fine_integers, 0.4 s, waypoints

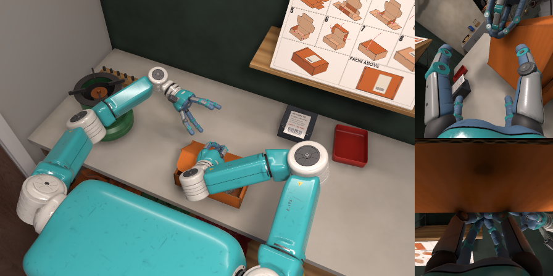R 438 -22 1048, 90 3 -44, 29 71 64, 4, tips 0 -9 123, 9 0 123, 0 9 123, -9 0 124. L 537 67 1046, -25 -93 -26, -97 25 4, 126, tips 0 73 123, 73 0 123, 0 -73 123, -73 0 123. Base. Camera -163 -227 1945, 56 23 -80, 39 -92 1
43753,-2159,104792,7708,19213,5169,438,0,-879,12293,889,0,12313,0,899,12321,-902,0,12354,53671,6670,104634,12043,-15123,8759,12610,0,7317,12298,7255,0,12307,0,-7274,12318,-7271,0,12316,0,0,0

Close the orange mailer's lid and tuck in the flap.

43022,-2257,103848,7692,19184,5149,415,0,-931,12359,888,0,12365,0,829,12288,-848,0,12331,54664,4753,103350,12132,-15085,8769,12610,0,7248,12283,7234,0,12270,0,-7249,12279,-7262,0,12323,7,0,0
